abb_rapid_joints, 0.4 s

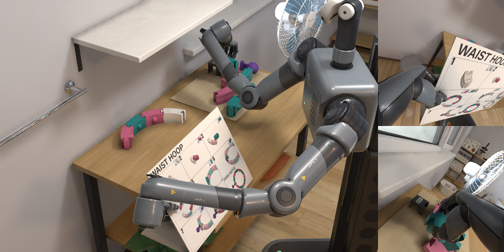R joints 39 10 62 90 -58 -91 58, 371 -672 142, 12 -8 -99, -54 -84 1, 31, tips 17 21 124, 25 69 125, 6 69 125, -14 67 121. L joints 45 48 -15 60 97 -104 13, 581 301 148, -67 -55 -50, -74 44 51, 0, tips 17 -39 124, 24 -52 125, 6 -53 124, -13 -54 121. Torso joints 614. Camera 510 1409 1205, 1 -82 -57, -100 0 -2
T_ROB_R: MoveAbsJ [38.9,10.4,61.6,89.5,-58.0,-91.2,57.6], vmax, fine, tool0;
T_ROB_R: g_MoveTo 31.5;
T_ROB_R: Set_thumb [16.9,20.8,123.5];
T_ROB_R: Set_index [25.5,68.6,124.6];
T_ROB_R: Set_middle [5.6,69.0,124.7];
T_ROB_R: Set_ring [-14.3,66.8,121.3];
T_ROB_L: MoveAbsJ [45.1,47.7,-14.9,60.4,96.8,-103.7,13.2], vmax, fine, tool0;
T_ROB_L: g_MoveTo 0.0;
T_ROB_L: Set_thumb [17.4,-39.4,123.6];
T_ROB_L: Set_index [23.9,-52.2,125.5];
T_ROB_L: Set_middle [5.6,-53.3,123.8];
T_ROB_L: Set_ring [-13.2,-54.1,121.3];
Set_torso [613.8];

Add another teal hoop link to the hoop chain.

T_ROB_R: MoveAbsJ [40.0,6.5,57.2,91.3,-52.6,-88.0,47.7], vmax, fine, tool0;
T_ROB_R: g_MoveTo 16.5;
T_ROB_R: Set_thumb [20.7,55.3,112.2];
T_ROB_R: Set_index [24.5,50.7,118.6];
T_ROB_R: Set_middle [5.6,59.3,121.7];
T_ROB_R: Set_ring [-14.4,61.1,119.5];
T_ROB_L: MoveAbsJ [45.1,47.8,-14.9,60.4,96.9,-103.8,13.3], vmax, fine, tool0;
T_ROB_L: Set_thumb [24.3,-71.6,107.5];
T_ROB_L: Set_index [21.9,-30.0,115.0];
T_ROB_L: Set_middle [5.6,-44.6,119.2];
T_ROB_L: Set_ring [-14.2,-51.4,120.3];
